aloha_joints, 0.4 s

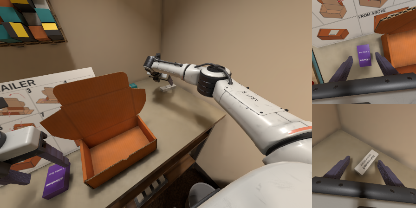R joints 92 22 -97 44 49 -78 82, 741 -398 890, 43 -59 -68, -81 -58 0, 96. L joints 122 51 -110 126 -80 81 -104, 392 196 896, 17 1 -99, 6 -100 0, 78. Torso joints 250. Base. Camera 147 -38 1231, 71 -34 -62, -44 -90 0
[2.127, 0.883, -1.916, 2.199, -1.399, 1.409, -1.821, 0.61, 1.603, 0.379, -1.691, 0.760, 0.860, -1.355, 1.439, 0.75, 0.250, 0.000, 0.000, 0.000]

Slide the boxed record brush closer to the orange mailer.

[2.129, 0.884, -1.906, 2.196, -1.391, 1.419, -1.825, 0.61, 1.608, 0.379, -1.685, 0.759, 0.859, -1.360, 1.432, 0.75, 0.238, 0.000, 0.000, 0.001]
